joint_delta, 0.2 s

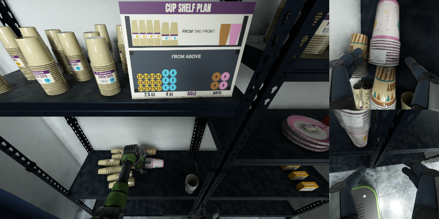R joints -5 -46 127 25 -48 70, 308 -218 675, 59 -32 -74, -10 -94 32, 81, tips 0 -50 145, 12 48 147, -12 48 147. L joints -2 16 74 13 -101 -8, 605 136 629, 46 -30 -83, -87 3 -50, 96, tips 0 57 145, 12 -56 147, -12 -56 147. Torso joints 499. Base. Head 0 38. Camera 118 0 1517, 79 0 -62, 0 -100 0

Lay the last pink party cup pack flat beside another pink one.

R500500500500500500501t500500500i500500500m500500500 L494517452501532502501t500500500i500499500m500499500
